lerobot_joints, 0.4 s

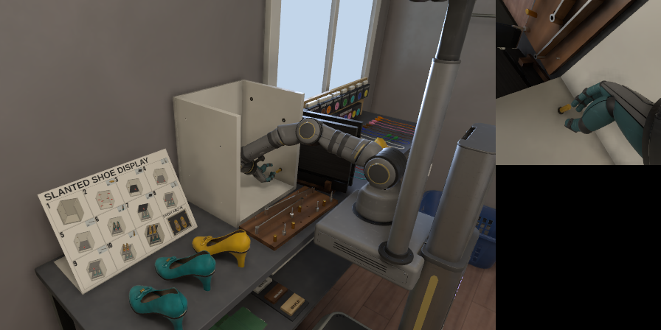R joints 1 72 25 58 109 -92 119, 538 -76 90, 3 -100 -1, -26 0 -97, 23, tips 12 22 105, 20 57 105, 6 57 105. Torso joints 573. Base. Camera -232 986 773, 58 -68 -45, -76 -65 2
{"j1.pos": 0.9, "j2.pos": 72.4, "j3.pos": 25.2, "j4.pos": 57.8, "j5.pos": 108.7, "j6.pos": -92.2, "j7.pos": 118.5, "grip.pos": 28, "thumb_x.pos": 12.2, "thumb_y.pos": 21.7, "thumb_z.pos": 104.9, "index_x.pos": 20.0, "index_y.pos": 57.0, "index_z.pos": 105.4, "middle_x.pos": 5.8, "middle_y.pos": 56.9, "middle_z.pos": 105.3, "t1.pos": 573.2, "forward.pos": 0.0, "left.pos": 0.0, "turn_left.pos": 0.0}

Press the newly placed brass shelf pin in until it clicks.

{"j1.pos": 2.0, "j2.pos": 72.2, "j3.pos": 24.8, "j4.pos": 58.4, "j5.pos": 108.3, "j6.pos": -91.2, "j7.pos": 118.1, "grip.pos": 28, "thumb_x.pos": 12.3, "thumb_y.pos": 21.7, "thumb_z.pos": 104.9, "index_x.pos": 20.3, "index_y.pos": 57.5, "index_z.pos": 105.3, "middle_x.pos": 5.6, "middle_y.pos": 57.4, "middle_z.pos": 105.5, "t1.pos": 573.2, "forward.pos": 0.0, "left.pos": 0.0, "turn_left.pos": 0.0}
